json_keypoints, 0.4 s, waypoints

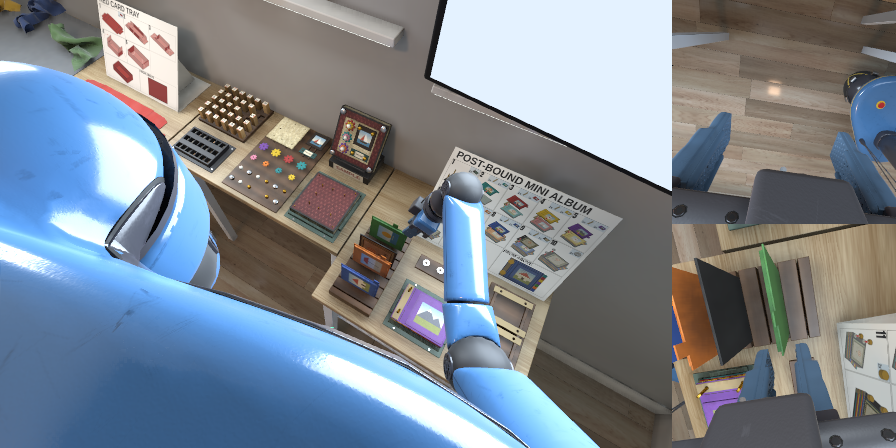R 519 79 190, -1 27 -96, 100 2 0, 23. L 258 698 200, 0 0 -100, 0 -100 0, 94. Base. Camera 85 35 938, 40 25 -88, 54 -84 0
{"right": {"points": [519.4, 46.9, 305.6, 497.2, 78.7, 190.0, 540.0, 79.4, 189.9]}, "left": {"points": [257.8, 697.9, 320.2, 257.8, 640.9, 200.2, 257.8, 754.9, 200.1]}, "base": [0.0, 0.0, 0.000]}

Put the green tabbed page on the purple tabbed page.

{"right": {"points": [517.6, 58.9, 258.7, 496.2, 91.3, 143.2, 539.0, 91.6, 143.3]}, "left": {"points": [257.9, 697.9, 320.1, 257.9, 640.9, 200.1, 257.8, 754.9, 200.1]}, "base": [0.1, 0.0, 0.000]}
